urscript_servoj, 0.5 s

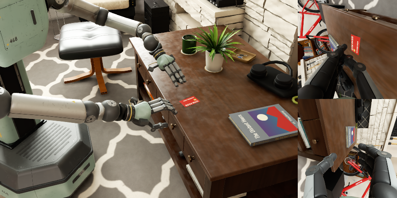R joints 75 25 -106 80 4 -11 82, 729 65 318, 64 67 -37, 24 29 93, 55, tips 0 -37 145, 23 36 147, 0 36 147, -23 36 147. L joints 2 57 -9 98 -33 -10 43, 630 386 267, 77 -31 -55, -41 42 -81, 0, tips 0 -13 142, 23 -9 155, 0 -26 158, -23 -9 155. Torso joints 427. Camera 1118 -748 1055, -40 70 -59, 88 48 -3
servoj([1.3087, 0.4435, -1.8536, 1.4035, 0.0720, -0.1993, 1.4338]) # right
rq_move(143) # right
set_thumb([0.000, -0.037, 0.145]) # right
set_index([0.023, 0.036, 0.147]) # right
set_middle([0.000, 0.036, 0.147]) # right
set_ring([-0.023, 0.036, 0.147]) # right
servoj([0.0434, 0.9960, -0.1594, 1.7076, -0.5709, -0.1723, 0.7475]) # left
rq_move(255) # left
set_thumb([0.000, -0.013, 0.142]) # left
set_index([0.023, -0.009, 0.155]) # left
set_middle([0.000, -0.026, 0.158]) # left
set_ring([-0.023, -0.009, 0.155]) # left
set_torso([0.427])

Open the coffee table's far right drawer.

servoj([1.2398, 0.3974, -1.8394, 1.3354, 0.1795, -0.2032, 1.4127]) # right
rq_move(142) # right
servoj([0.1887, 0.8800, -0.2048, 1.5943, -0.6581, -0.3012, 0.9423]) # left
set_thumb([0.000, -0.030, 0.127]) # left
set_index([0.023, -0.010, 0.155]) # left
set_middle([0.000, -0.017, 0.157]) # left
set_ring([-0.023, -0.010, 0.155]) # left
